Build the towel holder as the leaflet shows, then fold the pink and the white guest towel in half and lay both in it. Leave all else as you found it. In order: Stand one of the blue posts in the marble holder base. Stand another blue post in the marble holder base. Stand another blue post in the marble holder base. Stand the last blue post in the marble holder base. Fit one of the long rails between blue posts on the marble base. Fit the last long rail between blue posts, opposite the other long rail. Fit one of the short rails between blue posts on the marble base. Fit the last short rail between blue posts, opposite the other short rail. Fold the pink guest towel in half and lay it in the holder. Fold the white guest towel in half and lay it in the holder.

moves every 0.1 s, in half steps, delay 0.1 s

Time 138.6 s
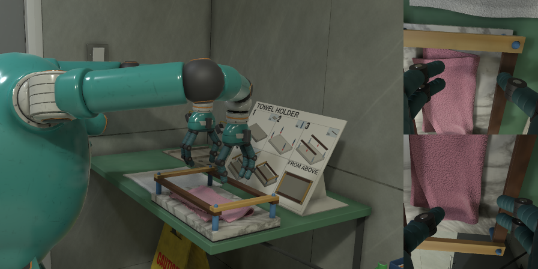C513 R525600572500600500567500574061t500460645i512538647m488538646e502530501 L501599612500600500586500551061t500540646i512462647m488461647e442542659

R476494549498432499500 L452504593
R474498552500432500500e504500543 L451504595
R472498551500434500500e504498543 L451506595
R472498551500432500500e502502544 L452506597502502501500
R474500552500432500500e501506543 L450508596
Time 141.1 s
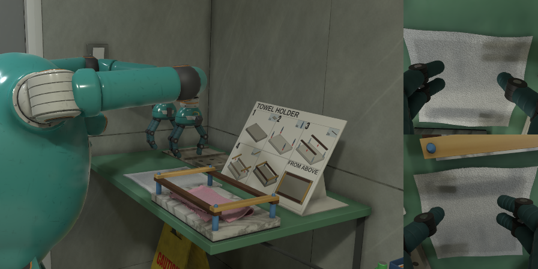C513 R492602634500600500413500451061t500460645i512539647m488538646e489538559 L471602671500600500587500549061t500540646i512462647m488461647e400541695

hold
hold
R492526497 L493524496501500498500
R484554495499500497500 L487552491
R477576492 L479574489501500498500
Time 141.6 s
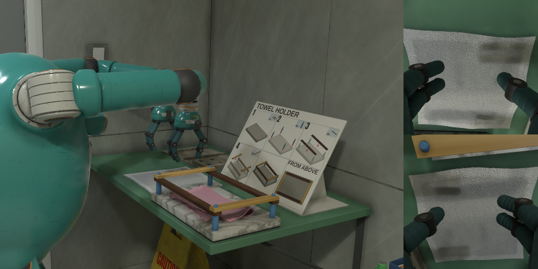C513 R491608633500600500413500451061t500460645i512539647m488538646e490541559 L470608670500600500587499549061t500540646i512462647m488461647e399544696

R478578493502500497500 L479576489502500497500
R484574495 L484570492
R493558496 L493556496
R498542499e496516502 L498542499
R498530499 L499528502
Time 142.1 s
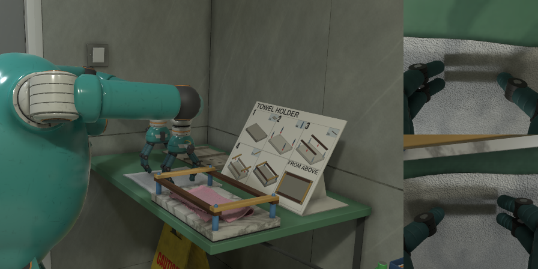C513 R487625632502600501413502451061t500460645i512539647m488538646e490550558 L467624668502600501587498549061t500540646i512462647m488461647e397552696

hold
R500504500 L498504499
Ri500501500
R500502500 Li500499500
Rm500501500
R500504500 Lm500499500
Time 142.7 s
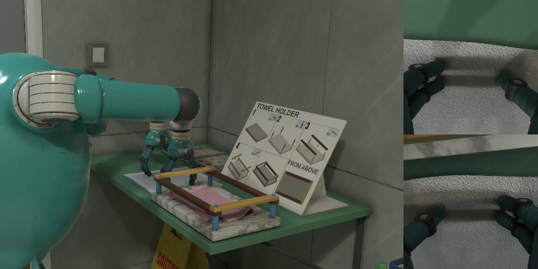C513 R487627632502600501413502451061t500460645i512538646m488538646e489551559 L467625668502600501587498549061t500540646i512462646m488462646e397552696

Rt500504500i500496500m500496500 Lt500496500i500504500m500504500
Rt500505500i500495500m500495500 L500502500t500495500i500505500m500505500
Rt500505500
Rt500505500i500495500m500495500 Lt500495500i500505500m500505500
Rt500505500 Lt500495500i500505500m500505500
Rt500505500i500495500m500495500 Lt500495500
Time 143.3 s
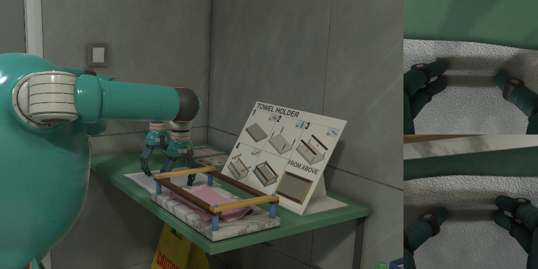C513 R487627632501600501413501451052t500466645i512536646m488535646e489551559 L467625668502600501587498549054t500536646i512465647m488464646e397552696

Rt500505500 Lt500495500i500505500m500505500
Rt500505500m500495500 Lt500494500i500505500m500505500
Rt500505500 Lt500494500i500505500m500505500
Rt500505500i500500501m500500501 Lt500494500i500505500m500501500
Rt500505500 Lt500494499i500500499m500499500
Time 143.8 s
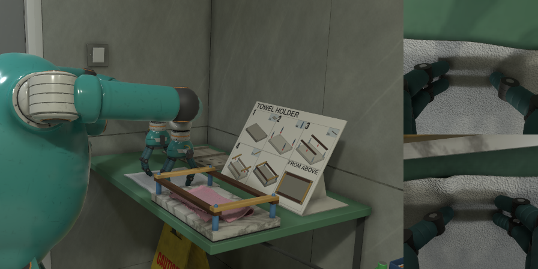C513 R487627632501600501413501451045t500473646i512535646m488534647e489551559 L467625668502600501587498549045t500530646i512468647m488466647e397552696

Rt500505500 Lt500493499i500499500
Rt500505500i500499500m500499500
Rt500506500i500499500 Lt500495500
Rt500506500 Lt500495500
Rt500506500 Lt500495500
